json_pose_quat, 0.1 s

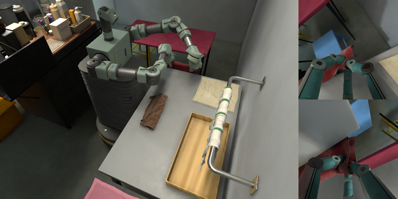R 374 273 830, 0 58 -82, -46 73 51, 14, tips 0 -15 144, -11 -5 140, -16 9 143. L 581 272 829, 0 57 -82, 100 -3 -2, 6, tips 0 -1 146, 13 -9 146, -13 -9 146. Base. Camera 779 -950 1769, -31 61 -73, 91 41 -4
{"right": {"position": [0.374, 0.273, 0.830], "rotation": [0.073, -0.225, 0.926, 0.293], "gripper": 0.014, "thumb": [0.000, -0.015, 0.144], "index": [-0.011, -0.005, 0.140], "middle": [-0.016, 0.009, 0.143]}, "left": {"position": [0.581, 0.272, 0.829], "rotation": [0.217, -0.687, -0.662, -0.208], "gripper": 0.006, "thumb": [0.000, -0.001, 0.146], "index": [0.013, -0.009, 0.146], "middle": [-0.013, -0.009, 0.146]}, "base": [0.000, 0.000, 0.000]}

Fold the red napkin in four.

{"right": {"position": [0.374, 0.244, 0.824], "rotation": [0.072, -0.225, 0.927, 0.292], "gripper": 0.012, "thumb": [0.000, -0.013, 0.143], "index": [-0.011, -0.006, 0.139], "middle": [-0.015, 0.008, 0.143]}, "left": {"position": [0.581, 0.243, 0.822], "rotation": [0.216, -0.687, -0.662, -0.207], "gripper": 0.000, "thumb": [0.000, -0.010, 0.141], "index": [0.002, -0.001, 0.140], "middle": [-0.002, -0.002, 0.140]}}
